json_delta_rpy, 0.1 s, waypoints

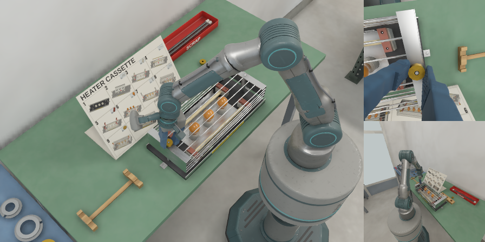R 416 357 128, 5 11 -99, 41 90 12, 28. Base. Camera -171 858 1347, 41 -41 -82, -72 -69 -2

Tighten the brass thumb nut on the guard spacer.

{"arm": {"position": {"x": 5.4, "y": -7.6, "z": 0.0}, "rotation": {"roll": 0.1, "pitch": 0.2, "yaw": -44.0}, "grip": 0.21}, "base": {"forward": 0.2, "left": 0.0, "turn_left": 0.0}}
